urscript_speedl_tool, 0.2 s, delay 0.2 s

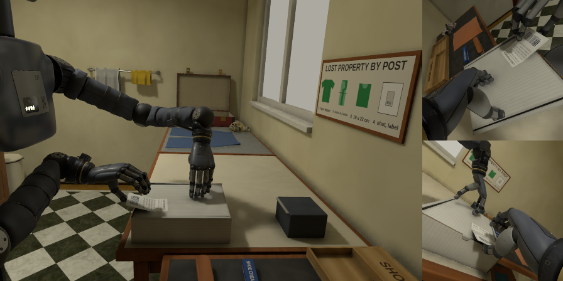R -188 331 708, 65 76 2, 76 -65 3, 48, tips 17 14 124, 21 77 125, 4 77 125, -13 77 122, -28 79 110. L -43 343 816, -12 98 15, -14 -17 98, 78, tips 15 0 124, 21 -94 126, 5 -93 125, -12 -94 121, -27 -94 108. Base. Camera 442, 1 23 97, 100 -5 0

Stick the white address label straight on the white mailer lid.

speedl(in_tool([-0.026, -0.021, 0.003, 0.09, 0.02, 0.02]), a=5) # right
rq_move(102) # right
set_thumb([-0.004, -0.006, 0.000]) # right
set_index([0.000, 0.000, 0.000]) # right
set_middle([0.000, 0.000, 0.000]) # right
set_ring([0.000, 0.000, 0.000]) # right
set_little([-0.001, 0.005, 0.004]) # right
speedl(in_tool([0.000, 0.000, 0.000, 0.00, 0.00, 0.00]), a=5) # left
rq_move(49) # left
set_thumb([0.000, 0.000, 0.000]) # left
set_index([0.000, 0.000, 0.000]) # left
set_middle([-0.007, 0.001, 0.005]) # left
set_ring([0.000, 0.000, 0.000]) # left
set_little([0.000, 0.000, 0.000]) # left
set_base([0.000, 0.000, 0.00])
